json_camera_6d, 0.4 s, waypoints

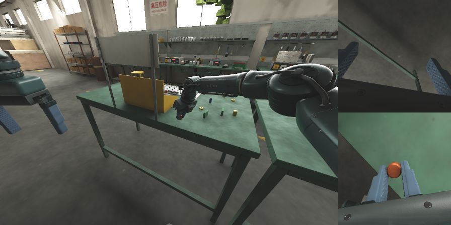R 62 21 624, -18 67 72, 85 -27 46, 21. L -326 38 278, 0 87 50, -100 0 0, 110. Base. Head 0 30. Camera 1233, 0 -86 -50
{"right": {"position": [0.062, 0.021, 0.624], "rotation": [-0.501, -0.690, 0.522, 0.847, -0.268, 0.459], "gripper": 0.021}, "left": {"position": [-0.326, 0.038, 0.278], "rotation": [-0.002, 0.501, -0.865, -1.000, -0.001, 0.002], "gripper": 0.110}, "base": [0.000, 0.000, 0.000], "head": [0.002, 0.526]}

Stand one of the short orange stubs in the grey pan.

{"right": {"position": [0.093, -0.029, 0.598], "rotation": [-0.500, -0.690, 0.523, 0.848, -0.267, 0.459], "gripper": 0.000}, "left": {"position": [-0.326, 0.038, 0.278], "rotation": [-0.002, 0.501, -0.865, -1.000, -0.002, 0.002], "gripper": 0.110}, "base": [0.000, 0.000, 0.000], "head": [0.002, 0.526]}
